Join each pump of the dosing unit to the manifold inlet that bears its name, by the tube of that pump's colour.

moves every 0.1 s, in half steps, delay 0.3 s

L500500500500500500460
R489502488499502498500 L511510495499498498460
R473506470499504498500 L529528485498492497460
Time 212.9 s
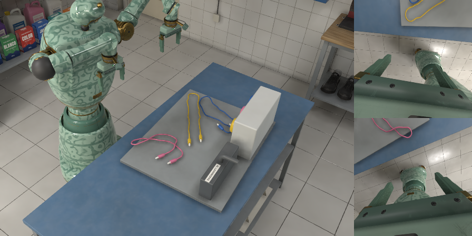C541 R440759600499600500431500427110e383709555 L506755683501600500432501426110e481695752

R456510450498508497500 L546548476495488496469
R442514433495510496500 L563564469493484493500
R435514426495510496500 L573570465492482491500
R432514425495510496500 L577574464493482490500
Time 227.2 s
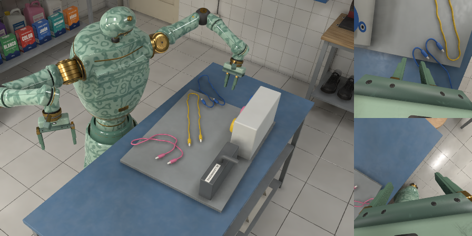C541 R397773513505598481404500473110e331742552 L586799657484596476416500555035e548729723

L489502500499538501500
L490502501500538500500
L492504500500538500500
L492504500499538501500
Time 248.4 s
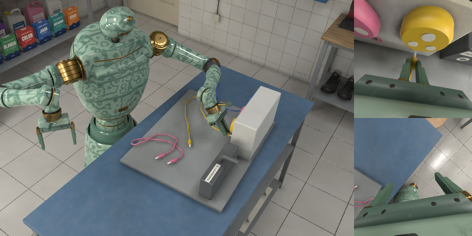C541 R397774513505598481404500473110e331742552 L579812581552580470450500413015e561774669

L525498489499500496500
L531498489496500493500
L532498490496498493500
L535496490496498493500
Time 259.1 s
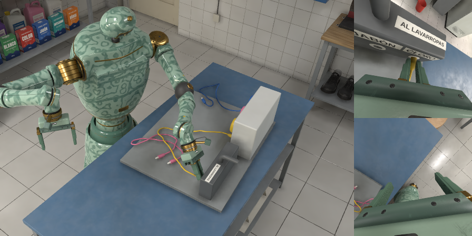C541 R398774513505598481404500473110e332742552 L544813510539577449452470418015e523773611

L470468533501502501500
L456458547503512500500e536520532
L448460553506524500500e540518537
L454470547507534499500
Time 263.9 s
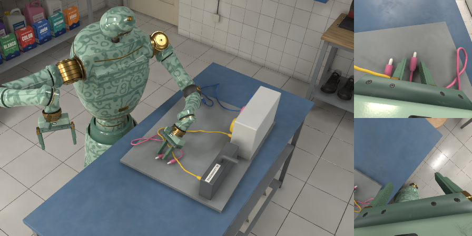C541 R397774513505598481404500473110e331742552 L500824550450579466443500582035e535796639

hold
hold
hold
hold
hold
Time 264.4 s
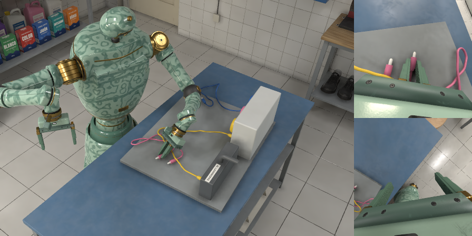C541 R397774513505598481404500473110e331742552 L500824550450579466443500582015e535796639

hold
hold
hold
L500498503
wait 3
L504472504
L511444508500498500500
L524432510500486500500
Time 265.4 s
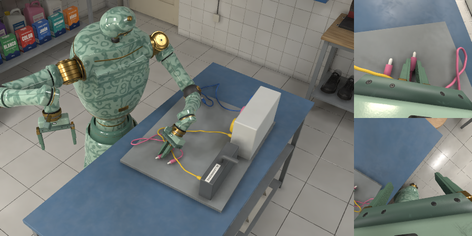C541 R397774513505598481404500473110e331742552 L500824551450579466443500582015e535796639

L533438510500472500500
L537456508501464501500
L535478507501462501500e516500524
L535492504500462500500e507508524
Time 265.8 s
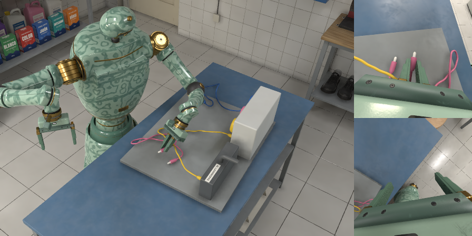C541 R397774513505598481404500473110e331742552 L503813552453580462437500578015e540792640

L534498503500462500500
L533500504500462500500
L533500504500462500500
L534500503500462500500
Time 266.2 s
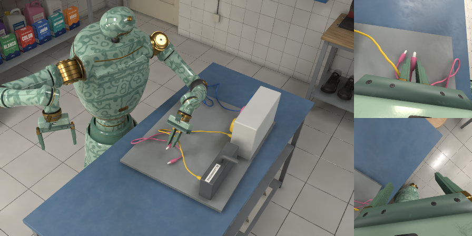C541 R397774513505598481404500473110e331742552 L511808553465580450418500557015e544791645

L533500504501460501500
L533500504501460501500
L534500503500462500500
L534500503500462500500
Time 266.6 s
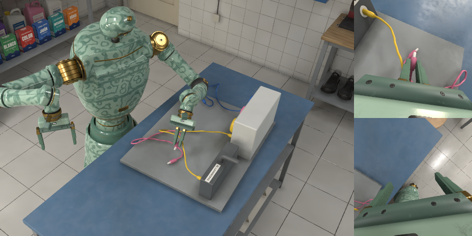C541 R397774513505598481404500473110e331742552 L518809553481580443405500532015e545792649

L533500504500460500500
L533500504500460500500
L534500503500462500500
L534500503500460500500
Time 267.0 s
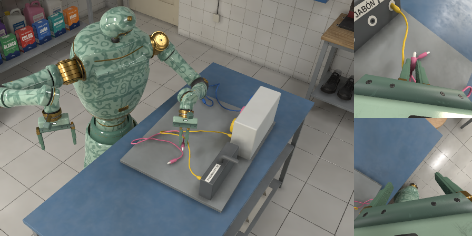C541 R397774513505598481404500473110e331742552 L526809554498580440400499503015e545793651

L533500504501460501500
L533500504503462500500
L534498503501462499500e486508483
L535498504500460500500
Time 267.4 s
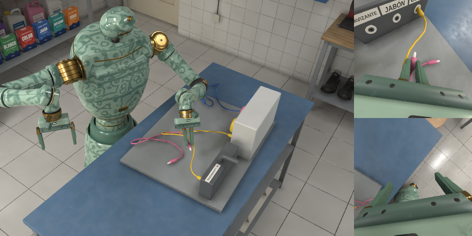C541 R397774513505598481404500473110e331742552 L534809555517580442405499470015e544794650

L534500503500460500500
L535500504500460500500
L535500501500460500500
L541504498500460500500
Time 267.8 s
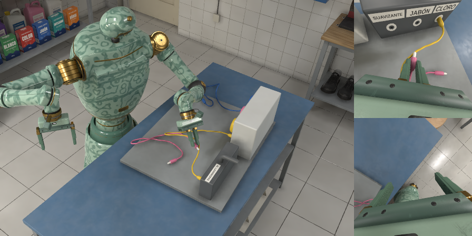C541 R397774513505598481404500473110e331742552 L540809555531580449415499447015e542795647

L542506494500462500500
L545510488500466500500
L544514484500474500500
L537514483500482500500
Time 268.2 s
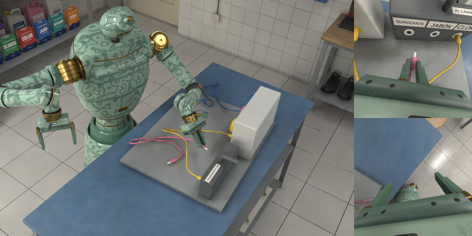C541 R397774513505598481404500473110e331742552 L548810555545580460434500425015e539795642

L530510484500488500500
L516506490
hold
hold
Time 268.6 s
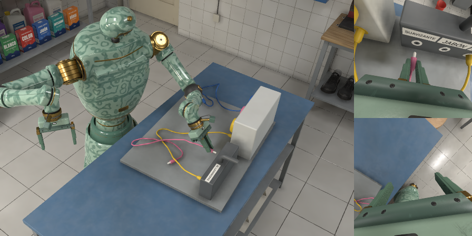C541 R397774513505598481404500473110e331742552 L557813552551580469449500414015e537793637

hold
L507496496
L514494491
L520494489
L520498489
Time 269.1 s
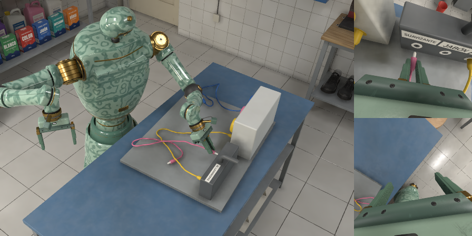C541 R397774513505598481404500473110e331742552 L558814551552580470450500413015e536793635

L521498487499500499500
L521498487e510484496
L524498490497500497500
L528496491497500494500
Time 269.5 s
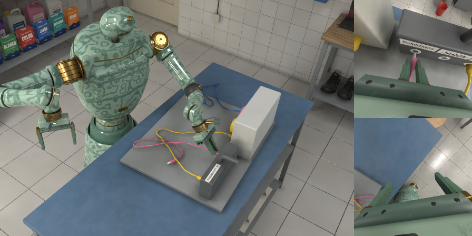C541 R397774513505598481404500473110e331742552 L562813549552580470450500413015e537790634

L530496493496500493500
L531496494
L527496496496498493500
hold
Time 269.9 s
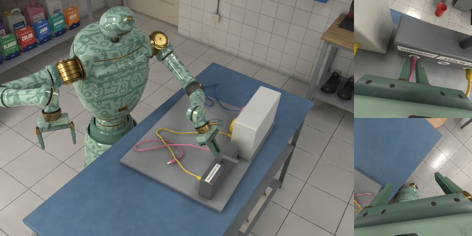C541 R397773514506598481404500473110e331742552 L565813547552580469450500414015e539788633

L527496496
hold
L525496497
L516496499497498494500
L504496501499500499500
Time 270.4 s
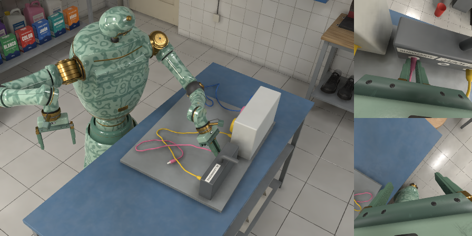C541 R397773514506598481404500473110e331742552 L566813547552580469449499414015e539788633

L499498501
L494498503500500500500
hold
hold
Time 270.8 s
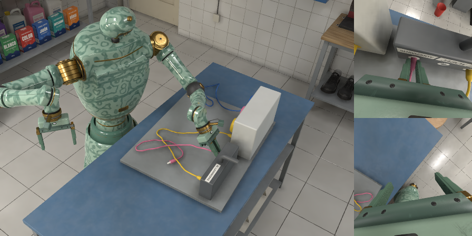C541 R398774513505598481404500473110e331742552 L566813547551580469449499414015e539788633

hold
L496498504500500500520
L493496504
L479480513
L463466520501502501500
L446458526501512501500
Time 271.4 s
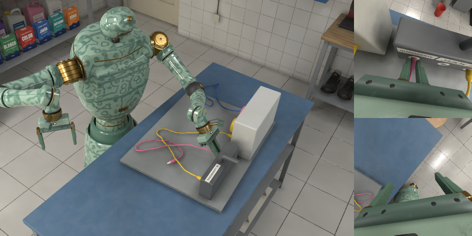C541 R398774513505598481404500473110e331742552 L566813547551580468449499414016e539788633

L438456526503524503500e501508513
L446470517503532503500
L456484504504536504500
L465496499506538503500
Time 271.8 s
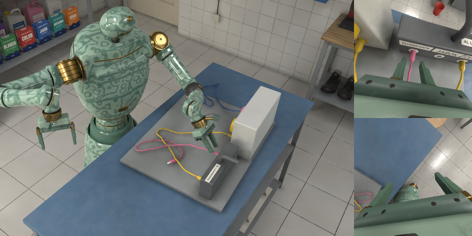C541 R397774513505598481404500473110e331742552 L558807550550580467446499416035e538790634

L470498496504538501500
L472500497503538503500
L473500496504538504500
L472500494506538503500
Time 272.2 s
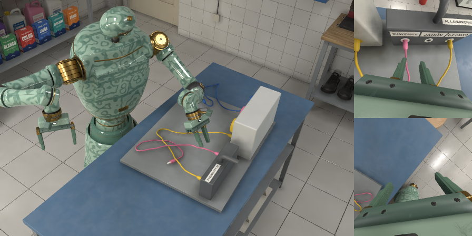C541 R397774513505598481404500473110e331742552 L548803551538582458426500432035e540791637

L472500494504538501500
L473500496504538501500
L473500496504536501500
L473500493504538501500
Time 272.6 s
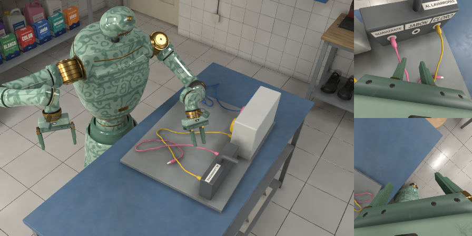C541 R397774513505598481404500473110e331742552 L543803550523585452410500456035e542790639

L473500493504538501500
L473500496504536501500
L473500496504536499500
L473502496504538499500
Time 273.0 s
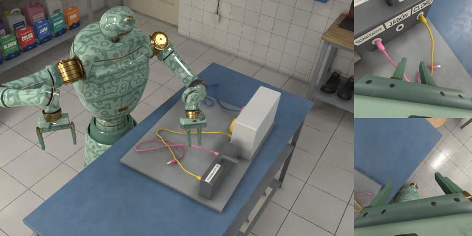C541 R397774513505598481404500473110e331742552 L537803549508586450402499482035e542789639

L472500494504538499500
L472500494504538499500
L472500494504536499500
L475500494504536499500
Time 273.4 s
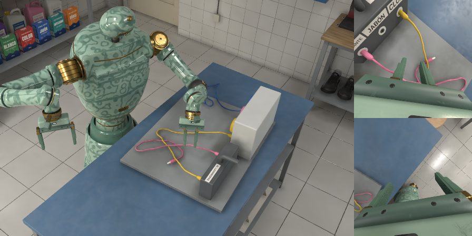C541 R397774513505598481404500473110e331742552 L531804548495588453401500510035e542787637

L475500494504538499500
L473502496506538497500e486494475
L473500496504536496500
L473500493503536497500
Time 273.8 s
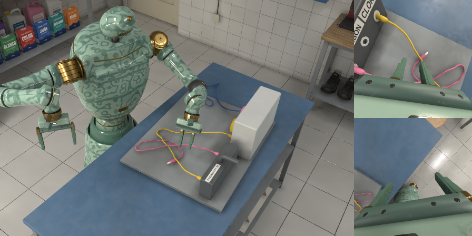C541 R397774513505598481404500473110e331742552 L525804546483590459407499537035e541785634

L475500494503536497500
L473500496504538496500
L473500496501536496500
L479500496501530496500
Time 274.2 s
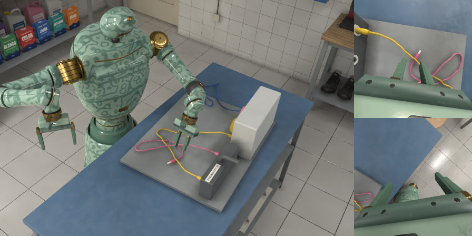C541 R397774513505598481404500473110e331742552 L519805545474591468421499562035e538783628

L484500496501522499500
L492500497501512499500
hold
L500498503
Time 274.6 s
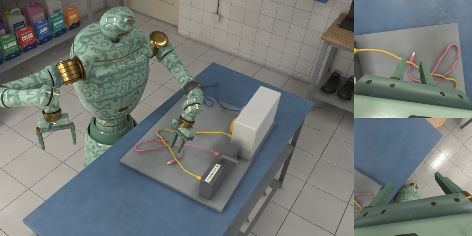C541 R397774513505598481404500473110e331742552 L514805544469592477440500580035e535780623

hold
L499500501499500501490
L494510497493500507500
L490524493489500514500
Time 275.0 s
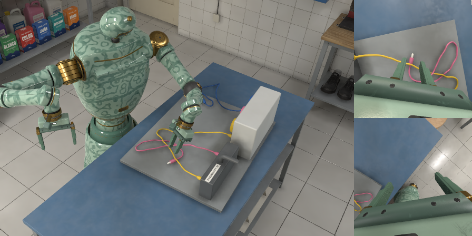C541 R397774513505598481404500473110e331742552 L513805543468593480444499583035e534779622

L484538490486500523500
L482548487483500526500
L487554490485500521500
L491556494489500514500
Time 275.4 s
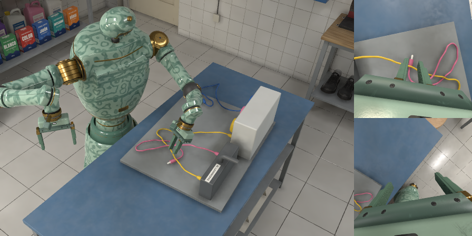C541 R397774513505598481404500473110e331742552 L512808542464590476444500583025e534783623

L494546497
L497534500
L507516504
L516506510500500500500
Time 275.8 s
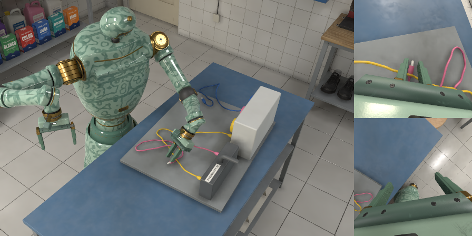C541 R397774513505598481404500473110e331742552 L509819540451581467445500583025e529793628

L520500514e504504510
L517500514
L514498511
L511500508
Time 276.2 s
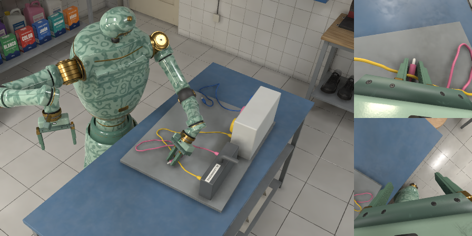C541 R397773513505598481404500473110e331742552 L511824542450580467445500583025e528795630

L507500504
hold
hold
L499498501500500500476
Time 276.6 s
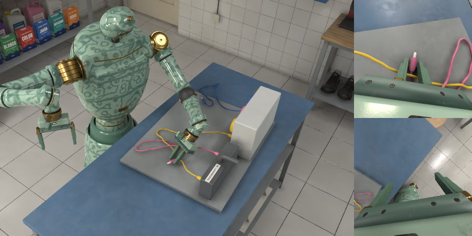C541 R397774513505598481404500473110e331742552 L513824543450580467445500583025e529795631

hold
hold
hold
hold
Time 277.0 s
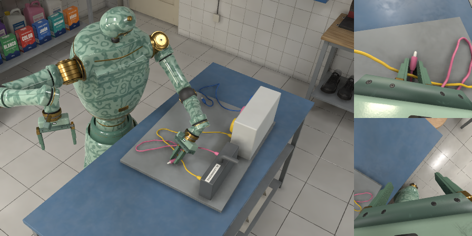C541 R397774513505598481404500473110e331742552 L514824544450580467445500583015e530795631

hold
L503484503
L506466506
L507446507
L509438508
L509444508
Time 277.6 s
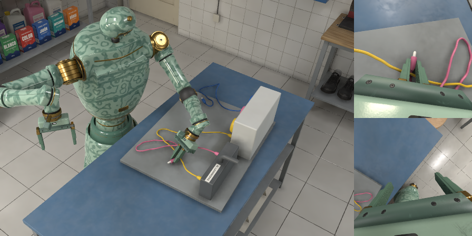C541 R397774513505598481404500473110e331742552 L514822544450580467445500583015e530795631

L506458506
L503478503
L501492501
hold
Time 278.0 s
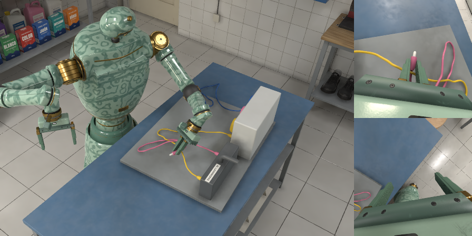C541 R397774513505598481404500473110e331742552 L516810545450580467445500583015e535791631

hold
L493500493500492500500
L486504483500482500500
L479508476499474501500
L476512470499468501500
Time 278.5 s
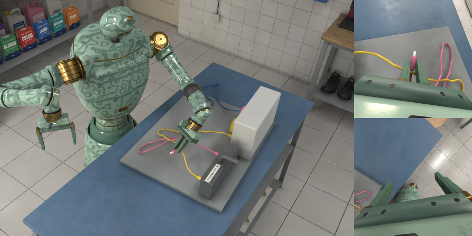C541 R397774513505598481404500473110e331742552 L516809545450580467445500583015e536789631

L476518468499464501500e467526496
L476524468500466500500
L480536475500472500500
L486544483500480500500
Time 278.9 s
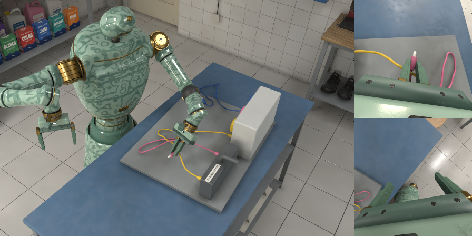C541 R397774513505598481404500473110e331742552 L512811540456580458431500572015e532792630

L491540492
L497530497500496500520
L500518500
hold
